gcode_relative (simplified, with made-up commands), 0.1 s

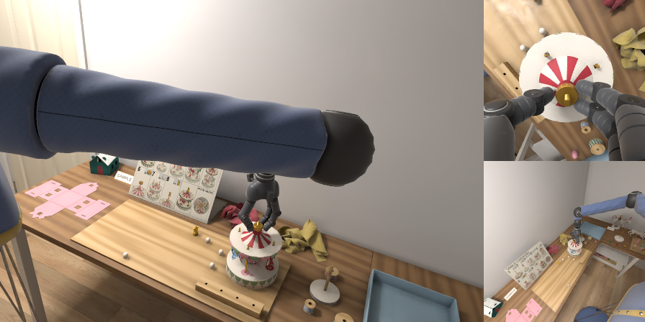R 765 -323 970, 0 0 -100, 93 -37 0, 29, tips 0 -26 176, 15 26 178, -15 25 178. Base. Camera 17 -803 1645, 71 54 -45, 65 -76 10

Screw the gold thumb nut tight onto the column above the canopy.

G91 G1 X0.0 Y0.0 Z0.0 A0.0 B0.0 C0.0 S40.9
M100 (index) 0.0 1.0 0.0
M100 (middle) 0.0 -1.2 0.1
